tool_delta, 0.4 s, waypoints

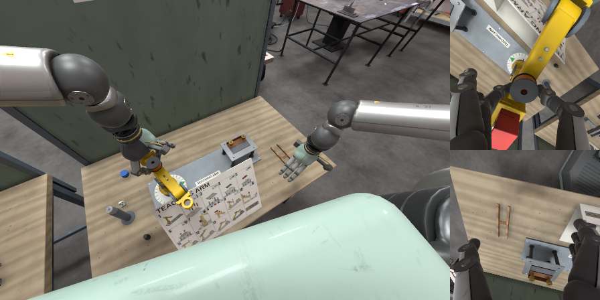R 313 620 354, 3 99 17, -70 14 -70, 126, tips 0 -86 138, 23 85 140, 0 85 140, -23 84 140. L -234 463 260, 0 100 1, -36 1 -93, 33, tips 0 26 144, 23 -85 142, 0 -25 147, -23 -82 144. Base. Camera 835, 0 83 56, 100 0 0

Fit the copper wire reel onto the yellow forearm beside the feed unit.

R500500500500500500500t500500500i500500500m500500500r500501500 L501500499499500500495t500500499i500500500m500499500r500502500 B500500500
